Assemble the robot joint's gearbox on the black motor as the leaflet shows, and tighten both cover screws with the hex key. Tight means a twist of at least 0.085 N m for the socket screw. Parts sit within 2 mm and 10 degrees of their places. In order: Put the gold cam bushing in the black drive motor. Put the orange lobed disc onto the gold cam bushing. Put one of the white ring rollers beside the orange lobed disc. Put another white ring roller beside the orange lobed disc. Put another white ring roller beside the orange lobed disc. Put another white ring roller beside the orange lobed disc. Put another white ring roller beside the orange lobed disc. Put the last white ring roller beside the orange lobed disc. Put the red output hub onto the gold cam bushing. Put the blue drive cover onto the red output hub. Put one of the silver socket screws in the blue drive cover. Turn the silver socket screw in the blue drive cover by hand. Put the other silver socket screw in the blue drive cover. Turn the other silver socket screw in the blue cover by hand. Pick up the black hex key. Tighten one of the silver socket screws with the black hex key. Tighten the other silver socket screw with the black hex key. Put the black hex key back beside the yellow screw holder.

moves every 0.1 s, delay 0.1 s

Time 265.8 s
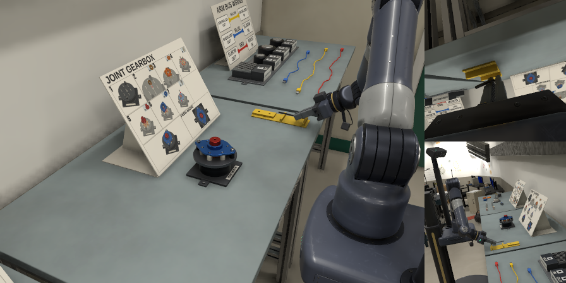C531 R575639525427556538454500411005e606532463

R500504500
R500504500
R500504500
R500503499
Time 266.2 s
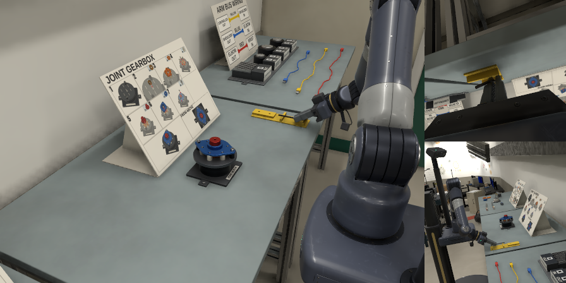C531 R575641526428558537454500411005e606533464

R500501499
hold
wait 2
R499500499500499500535
hold
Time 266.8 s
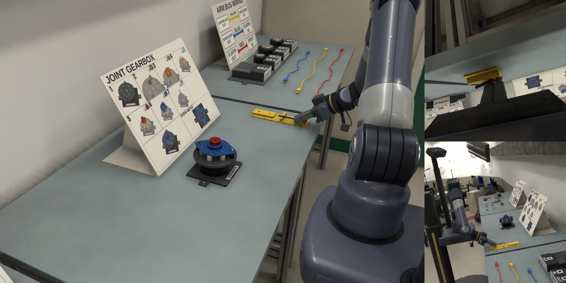C531 R575641526428558538454500411005e606533464

R500500500500500499500
hold
hold
hold
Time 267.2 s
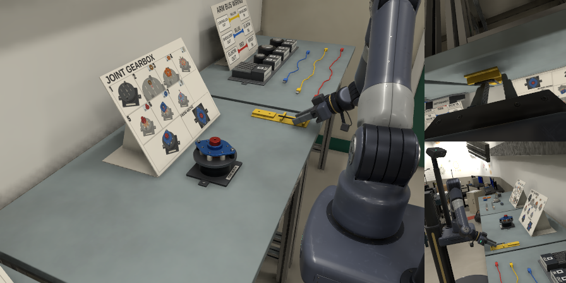C531 R575641526428558537454500411035e606533464

R500498499
R500493499
R500486499
R502476498
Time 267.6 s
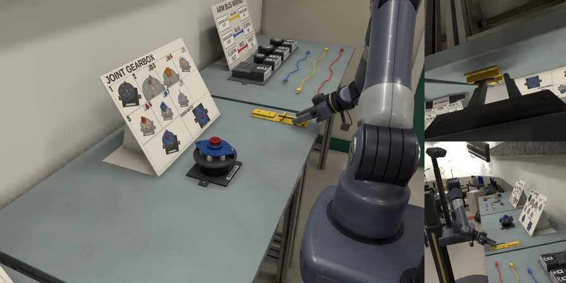C531 R575640525428558537454500411040e606532464

R504467497
R507462496
R509462494
R510466494
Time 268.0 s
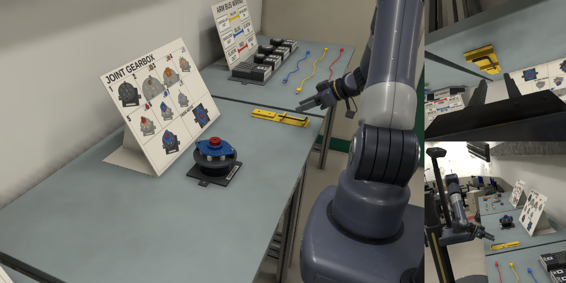C531 R577627525428558537454501411040e604524455

R510473494
R507481496
R504488497
R502495498
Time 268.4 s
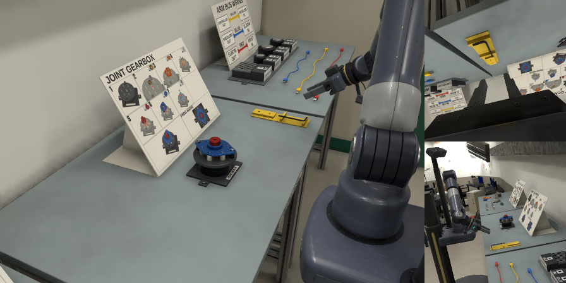C531 R581615522428558537454500411040e604519446

hold
R500499500
hold
hold
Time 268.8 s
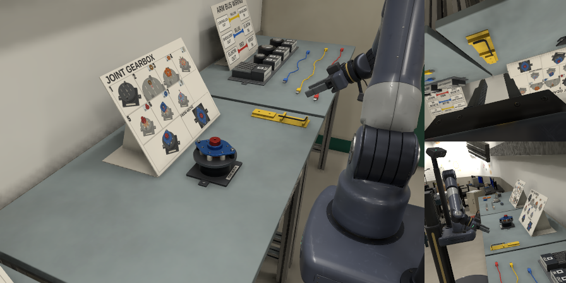C531 R582614522428558537454500411040e604518445

hold
hold
hold
hold
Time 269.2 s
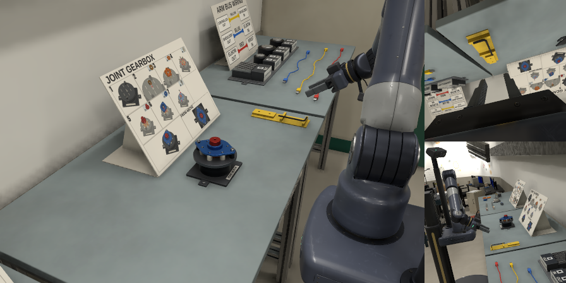C531 R582614522428558537454500411040e604518445

hold
hold
hold
hold
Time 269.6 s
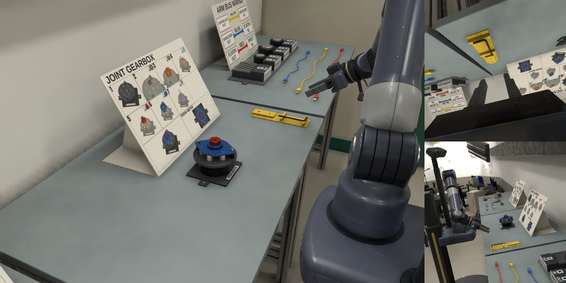C531 R582614522428558537454500411040e604518445

done
